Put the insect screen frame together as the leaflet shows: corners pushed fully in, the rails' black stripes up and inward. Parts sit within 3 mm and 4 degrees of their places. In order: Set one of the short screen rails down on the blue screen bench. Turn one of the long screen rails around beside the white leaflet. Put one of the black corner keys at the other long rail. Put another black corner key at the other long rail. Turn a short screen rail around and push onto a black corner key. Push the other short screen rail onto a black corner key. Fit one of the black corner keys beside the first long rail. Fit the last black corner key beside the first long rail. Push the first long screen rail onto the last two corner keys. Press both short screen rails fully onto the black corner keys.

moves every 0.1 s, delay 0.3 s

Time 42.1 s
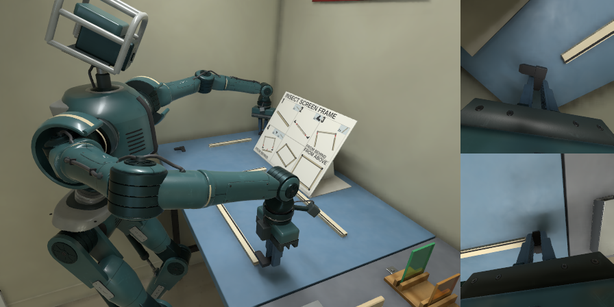C526 R530639384500600500540500408015e466566348 L542640598500600500410500543015e472572576

hold
R502501493 L501488499500501500500
R504502486 L502474498500503500500
R504504484 L502460495500506500500
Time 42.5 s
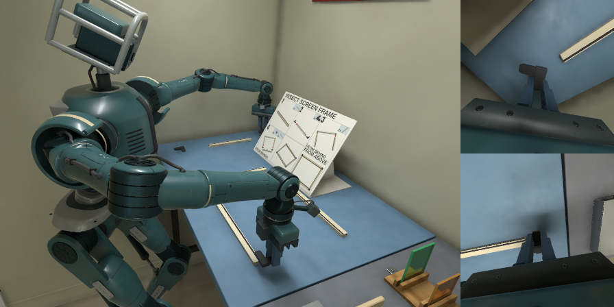C526 R530639384500600500540500408015e466566348 L542639598500600500410500543015e472572576

R504505487 L503451491500508500500
R503503493 L503447487500509500500e501479495
L503449482500510500500e502478493
L502453475500511501500e502478491
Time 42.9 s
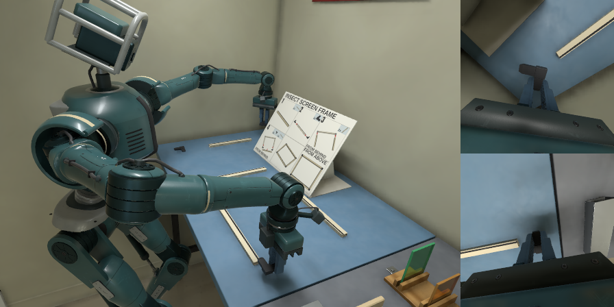C526 R531641378500600500540500408015e466567347 L543625597500600500413500549015e472568576

L502458468500511501500
L500465460500511500500
L498475454500510500500
L495486449500510500500
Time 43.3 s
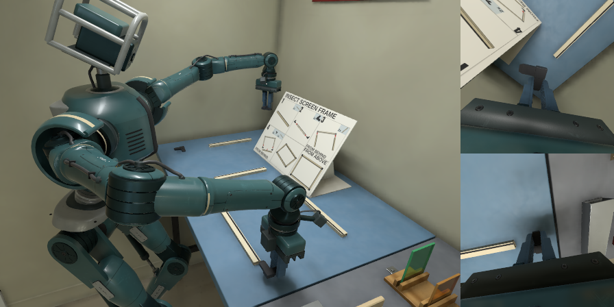C526 R532641377500600500540500408015e466568347 L545603587500600500421500562015e472559573

L493496447500509500500e497494500
L490504447499508500500e498495500
L488511448499507500500e500499500
L485516450499506501500e500501500
